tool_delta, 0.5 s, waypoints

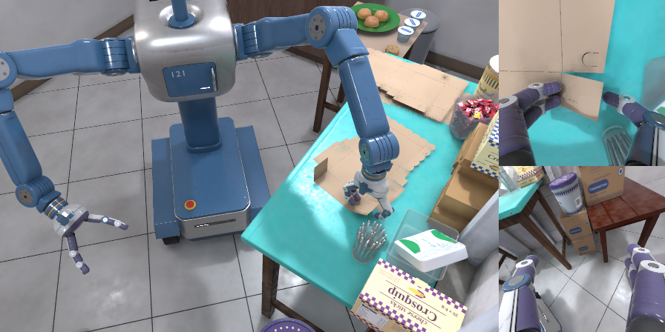R -415 941 470, 74 48 -47, -62 24 -75, 126, tips 0 -75 146, 12 74 147, -12 74 147. L 307 903 560, 8 99 -8, 65 -12 -75, 57, tips 0 38 135, 12 -36 137, -12 -36 137. Camera 1618, -1 78 62, 100 2 0

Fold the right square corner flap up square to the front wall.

R500500500500500500500 L499481510505500501493t500494498i500503498m500504499
